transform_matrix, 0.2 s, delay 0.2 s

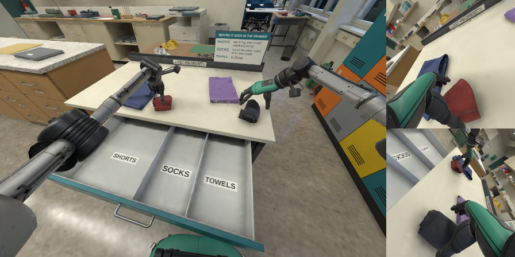R 698 -224 857, 19 -6 -98, 28 96 0, 96, tips 15 -12 123, 21 106 124, 4 106 125, -12 107 122, -28 105 102. L 758 246 842, 0 0 -100, -92 -40 0, 96, tips 15 12 123, 21 -106 124, 4 -106 125, -13 -107 122, -29 -104 102. Base. Head 6 36. Camera 172 9 1232, 68 8 -73, 10 -100 -2
right matrix: -0.940 0.281 0.191 0.698 0.275 0.960 -0.060 -0.224 -0.201 -0.004 -0.980 0.857; gripper: 0.096; thumb: 0.015 -0.012 0.123; index: 0.021 0.106 0.124; middle: 0.004 0.106 0.125; ring: -0.012 0.107 0.122; little: -0.028 0.105 0.102
left matrix: 0.397 -0.918 0.003 0.758 -0.918 -0.397 -0.003 0.246 0.004 -0.002 -1.000 0.842; gripper: 0.096; thumb: 0.015 0.012 0.123; index: 0.021 -0.106 0.124; middle: 0.004 -0.106 0.125; ring: -0.013 -0.107 0.122; little: -0.029 -0.104 0.102
base: 0.000 0.000 0.000
head: 0.099 0.620

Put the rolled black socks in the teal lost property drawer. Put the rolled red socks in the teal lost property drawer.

right matrix: -0.940 0.281 0.192 0.698 0.275 0.960 -0.060 -0.224 -0.201 -0.004 -0.980 0.834; middle: 0.004 0.105 0.125
left matrix: 0.397 -0.918 0.003 0.758 -0.918 -0.397 -0.002 0.245 0.003 -0.002 -1.000 0.825
head: 0.097 0.621
